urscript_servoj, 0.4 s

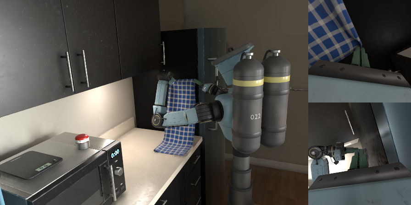R joints 87 15 -81 129 -17 -79 -86, 405 93 1360, 78 51 37, 58 -80 -14, 3. L joints 63 33 -7 110 -116 87 144, 533 228 1368, 78 -55 -30, 59 50 64, 2. Torso joints 353. Camera -1141 861 1678, 93 -27 -26, -30 -95 -7
servoj([1.5161, 0.2557, -1.4106, 2.2586, -0.3047, -1.3859, -1.5069]) # right
rq_move(249) # right
servoj([1.1024, 0.5756, -0.1244, 1.9141, -2.0324, 1.5173, 2.5095]) # left
rq_move(250) # left
set_torso([0.353])

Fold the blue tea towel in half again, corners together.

servoj([1.5141, 0.2540, -1.4226, 2.2620, -0.3033, -1.3881, -1.5174]) # right
rq_move(254) # right
servoj([1.0799, 0.5810, -0.1168, 1.9264, -2.0329, 1.5087, 2.5046]) # left
rq_move(255) # left
